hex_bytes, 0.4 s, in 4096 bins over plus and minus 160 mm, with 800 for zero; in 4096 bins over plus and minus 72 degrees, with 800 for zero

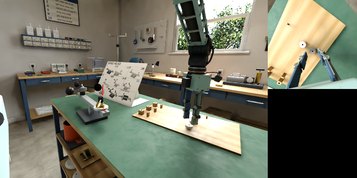R 245 234 501, -1 100 -1, 17 0 -99, 46. Base. Camera 294, 1 23 97, 100 -2 0

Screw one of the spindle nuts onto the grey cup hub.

80280186C800800800AB6800800800
